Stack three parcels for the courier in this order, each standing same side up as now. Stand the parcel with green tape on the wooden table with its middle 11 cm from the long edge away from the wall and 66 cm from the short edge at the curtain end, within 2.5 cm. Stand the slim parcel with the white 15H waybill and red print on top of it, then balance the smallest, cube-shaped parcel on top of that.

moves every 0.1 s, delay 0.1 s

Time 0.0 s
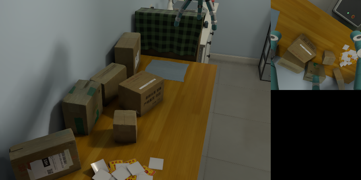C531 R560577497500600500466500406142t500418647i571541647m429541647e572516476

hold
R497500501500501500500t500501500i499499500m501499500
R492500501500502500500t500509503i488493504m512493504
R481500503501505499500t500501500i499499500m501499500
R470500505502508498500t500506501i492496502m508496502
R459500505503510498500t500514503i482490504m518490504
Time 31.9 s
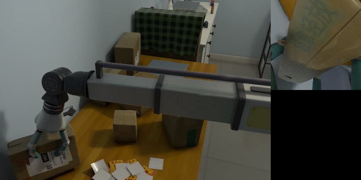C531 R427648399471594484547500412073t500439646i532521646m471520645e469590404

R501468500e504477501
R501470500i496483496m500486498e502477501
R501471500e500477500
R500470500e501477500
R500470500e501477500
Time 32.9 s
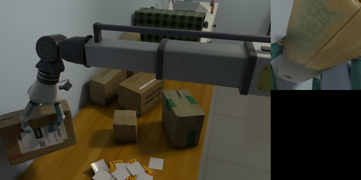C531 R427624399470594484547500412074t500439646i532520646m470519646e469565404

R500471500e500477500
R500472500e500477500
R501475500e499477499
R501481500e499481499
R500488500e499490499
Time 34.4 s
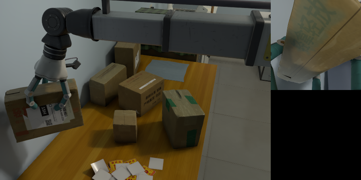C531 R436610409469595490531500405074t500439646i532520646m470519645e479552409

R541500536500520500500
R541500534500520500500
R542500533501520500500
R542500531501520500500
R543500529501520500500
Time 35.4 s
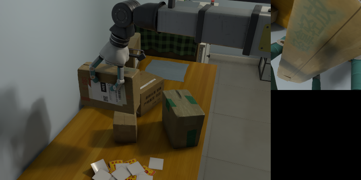C531 R480610440470594513461500408074t500439646i532520646m470519645e520552421

R544500520501520500500
R543500518500520500500
R544500516500519500500
R544500515501519499500
R544500512501520499500
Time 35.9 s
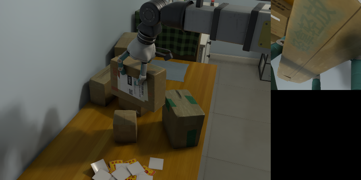C531 R503610450476594522431500427074t500439646i532520646m470519645e539552423

R544500511500520500500
R544500510500520500500
R544500509500520499500
R543500507501520499500
R542500505501519500500
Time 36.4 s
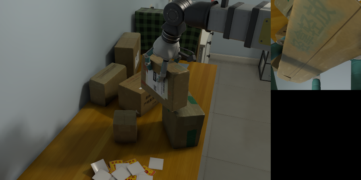C531 R526610455485595529410500457074t500439646i532520646m470519645e554552422

R537500503500517500500
R531500502500514499500
R521500501500510499500
R513499501500506499500
R506499500500503499500
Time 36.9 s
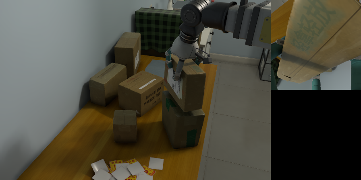C531 R540610456492595532403499478074t500438646i532520646m470519645e564552421

hold
hold
hold
R500500500
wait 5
R500501500
hold
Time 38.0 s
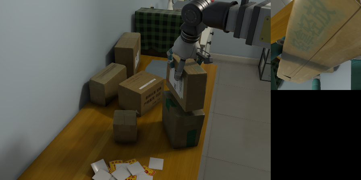C531 R541610456493595532402500479074t500438646i532520646m470519645e564552421

R500502500
hold
R501503499e501504499
R501503499e500504500
R500504500e500505500
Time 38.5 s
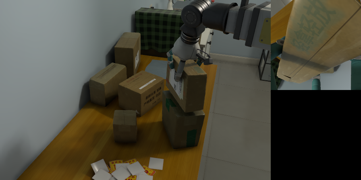C531 R541611456493595532402500478074t500438646i532520646m470519645e564553421

R500504500e499505501
R500504500e500505500
R500504499e500506499
R500505500e500506499
R500505500e500506500
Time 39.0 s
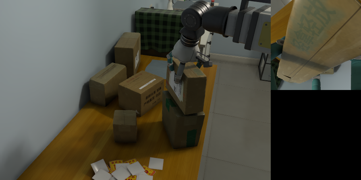C531 R541614456493595532402500479074t500438646i532520646m470519645e564555421

R500505500e500506499
R500505499e500506499
R500505499e500506499
R501505500e501506499
R500499500e500500499
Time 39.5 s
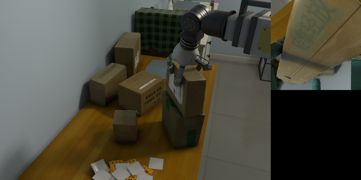C531 R541616456493594532402500479074t500438646i532520646m470519645e564558421

Ri496485497m499487499e500498500
hold
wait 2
Rt500521499i495487497m501489498
R500501500t500510500i497495499m501496499
Rt500499500i501500500m499500500
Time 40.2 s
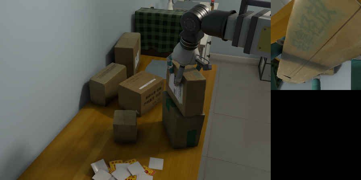C531 R541616456493595532402500479074t500438646i531521646m470519645e564557421

Ri501500500
Rm498500500
Rt500501500i501500500
Rt500499500i502500500m497500500
Rt500496500i506502500m493502500
Rt500494500i514506500m485507501
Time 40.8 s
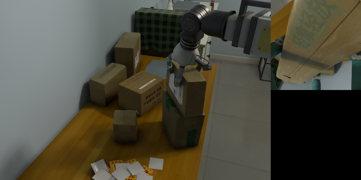C531 R541616456493595532402500479082t500434646i534522646m466521645e564558421

Rt500491500i518509501m482509501
Rt500492500i517509501m482510501
Rt500493500i514507500m486508500
Rt500497501i509505500m490506500
Rt500500501
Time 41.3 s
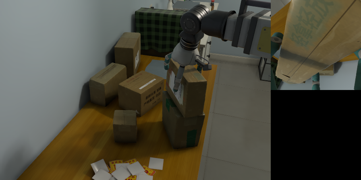C531 R541616456493595532402500479124t500422646i557533647m443533647e563558421

Rt500502501i503501500
Rt500503500m499500500
Rt500503500
hold
Rt500502500
Rt500503500
Rt500503500
Rt500503500
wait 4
R500499500
R500494500e501495500
R500487500e501487500
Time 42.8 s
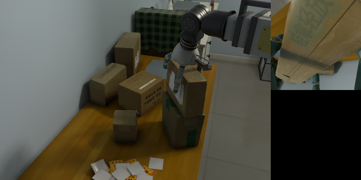C531 R541615456493595532402500478122t500431647i560534647m440534647e563557421

R500479500e501481499
R500473500e502477497
R500470500e502476496
R500471500e502477497
R500471500e501477498
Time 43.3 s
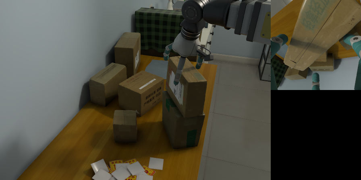C531 R541604456493594533402500478122t500431647i560534647m440534647e564545420

R500472500e501477499
R500477500e500477502
R500485500e500484503
hold
hold
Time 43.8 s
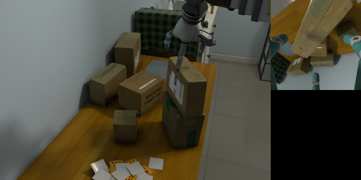C531 R541594456493595532402500479122t500431647i560534647m440534647e563536421

hold
hold
R499500500t500499500i501501500m499501500
R495500500500499500500t500496500i504503500m496503500
R489501501500498499500t500493500i507504500m493504500
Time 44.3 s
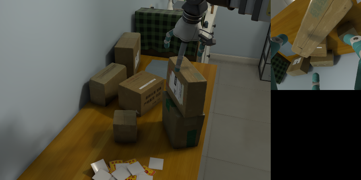C531 R540594456493595532402500478126t500429647i561535647m439535647e563536421

R479501501499497498500
R469501501499495497500
R458501500499493496500t500499500
R451502499498493495500
R447502496498492495500
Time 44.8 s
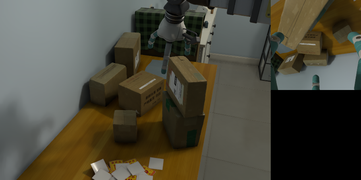C531 R523595456496595529405506469138t500423647i567538647m433539647e545536424

R447502494498492496500
R449501491498492496500
R450502490497493496500
R455502490498493497500
R463501490498494498500
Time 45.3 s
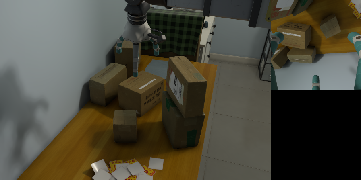C531 R497596452500597526411511456138t500423647i567538647m433539647e518536425

R476500492499496499500
R485500495499498499500
R493500498
hold
hold
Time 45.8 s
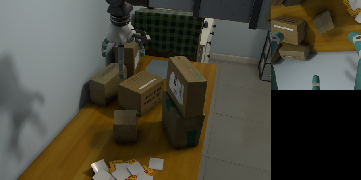C531 R489596449501597524413512453138t500423647i567538647m433539647e511536424

R501500500
hold
R500503500
R500508500e500508500
R500513500e500513500
R500518500e500518500
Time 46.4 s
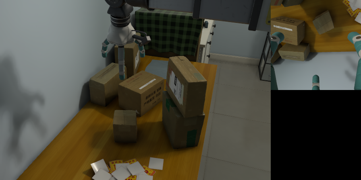C531 R489599449500597524413512453138t500423647i567538647m433539647e511539424

R500523500e500521501
R500528500e500523502
R500531500e500523503
R500529500e500523502
R500529500e500523501
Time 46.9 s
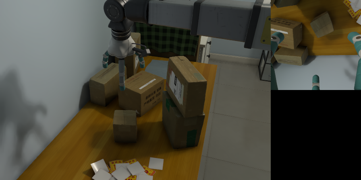C531 R489611449500597523413512453138t500423647i567538647m433539647e511551425

R500528500e500523500
R500530501e500523501
R500529501e500523501
R500529500e500523501
R500528500e501523500
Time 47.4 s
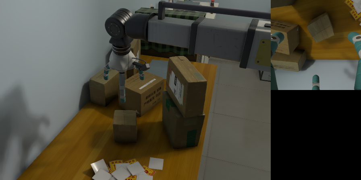C531 R489622450500597523413512453138t500423647i567538647m433539647e511564425

R500529500e501523500
R500529500e501523500
R500529500e501523500
R500528500e501523500
R500529500e501523500
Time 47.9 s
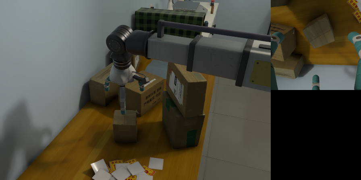C531 R489635449500597523413512453138t500423647i567538647m433539647e511576425

R500529500e501523500
R500529500e501523500
R500526500e501523499
R500522500e501522497
R500515500e501515498
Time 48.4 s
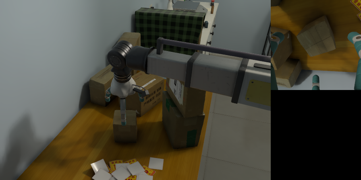C531 R489647450500597524413512453138t500423647i567538647m433539647e511588424

Re501507499
hold
hold
R500500499
hold
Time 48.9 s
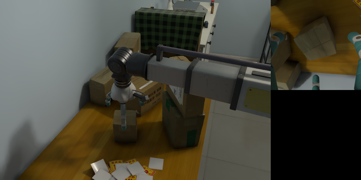C531 R489650449500597524413512453138t500423647i567538647m433539647e511590424

hold
R500504500e501504500
R500511500e501511500
R500517500e501517500
R500518500e500518500
R500513500e500513500
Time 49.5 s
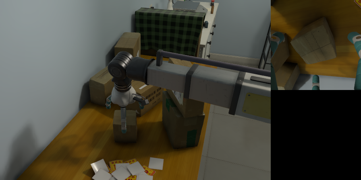C531 R489655449500597524413512453138t500423647i567538647m433539647e511596424

hold
hold
hold
R500501500
R500508500e501508501
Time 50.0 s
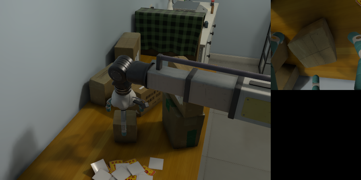C531 R489657449500597524413512453138t500423647i567538647m433539647e511597424

R500517500e501517501
R500524501e501522501
R500525500e500524501
R500521500e500521500
R500513500e500513500
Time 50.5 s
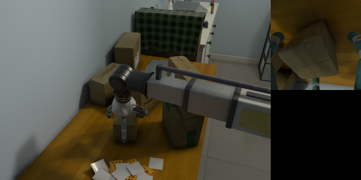C531 R489668449501597524413512453138t500423647i567538647m433539647e511608424

hold
hold
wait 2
Rt500502500i499500500m501499500
Rt500505500i496498500m504498500
Rt500508500i493496500m507496500
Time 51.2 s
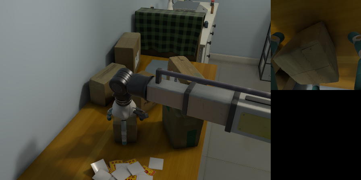C531 R489668450500597524413512453132t500427647i564537647m436537647e511609424

Rt500510500i491495500m509495500
Rt500508500i491495500m509495500
Rt500506500i491495500m509495500
Rt500505500i491495500m509495500
Rt500505500i491495500m503498500
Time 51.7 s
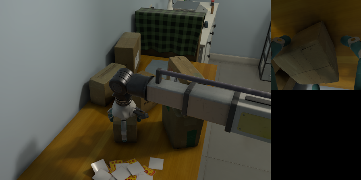C531 R489668450500597524413512453106t500437647i552530647m447531647e511609424

Rt500495500i491494500m498501500
Rt500495500i495497500m500499500
Rt500502500m506496500
Rt500512500i492496499m514491500
Rt500515500i488493498m517490499
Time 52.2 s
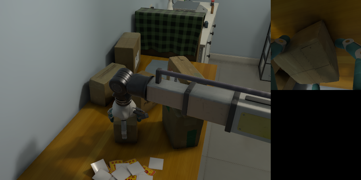C531 R489668450501597524413512453098t500437647i543525647m450530647e511609424

hold
Rt500515500i492495499m516487499
Ri492496499m514486499
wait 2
R500499500
R500496500
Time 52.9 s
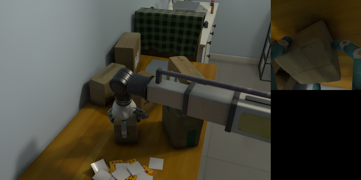C531 R489668450500597524413512453092t500439647i538522646m452531647e511609424

R500492500i492496499m513485499e500492500
R500488500e500488500
R500485500e500485500
R500480499e501481499
R500477499m513484499e501478499
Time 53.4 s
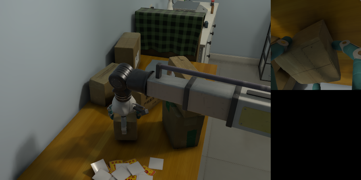C531 R489662449500597524413512453092t500439647i538522646m452530647e511602424

R500473500e501477498
R500471500e501477497
R500470500e501477497
R501470500e501477498
R500471500e501477500
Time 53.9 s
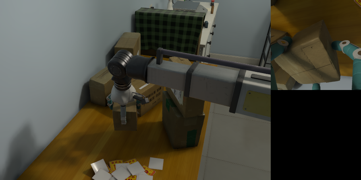C531 R489649449501597525413513453092t500439647i537522646m451530647e511590423

R500470500e501477499
R500471500e500477500
R500471500e501477500
R500471500e501477500
R500471500i493497499m513483498e501477499
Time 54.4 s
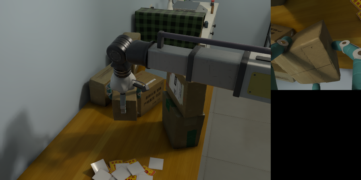C531 R489637449501597525413513453092t500439647i537522646m451530647e511577423

R500470500e501477499
R500470500e501477499
R500470500e501477499
R501470500i495496499e501477499
R500470500e501477499
